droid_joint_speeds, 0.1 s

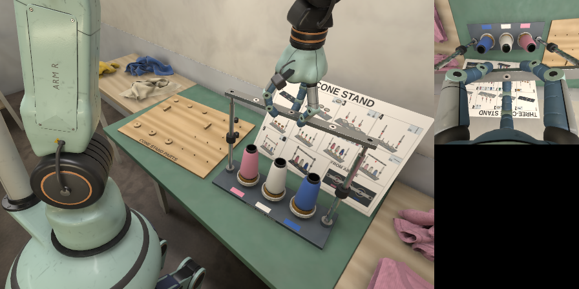R joints 47 3 97 10 71 -104, 308 -298 1094, 6 0 -100, 59 80 3, 43, tips 0 -35 147, 32 16 147, -14 9 148. Torso joints 210. Base. Camera -157 -409 1397, 62 42 -66, 55 -84 -1

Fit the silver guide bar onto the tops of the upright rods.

[0.04, 0.03, 0.05, 0.10, -0.06, -0.03, 0.80, 0.000, 0.000, 0.000, 0.000, 0.000, 0.000, 0.000, 0.000, 0.000, 0.000, 0.000, 0.000, 0.00]
